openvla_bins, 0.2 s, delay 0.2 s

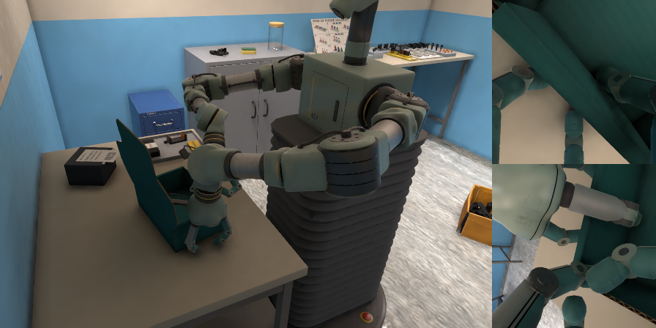R -71 94 854, 9 91 -41, -9 42 90, 23, tips 0 21 132, 16 10 109, -16 9 108. L -102 184 844, -12 78 61, -46 -59 66, 44, tips 0 30 147, 26 -15 147, -26 -15 147. Base. Camera 602, 3 -87 -50

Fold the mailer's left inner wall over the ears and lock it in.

117 108 134 154 122 131 24 128 121 132 128 128 128 128 128 128 128 128 128 128 128 128 78 128 128 128 128 128 128 128 128 128 128 128 128
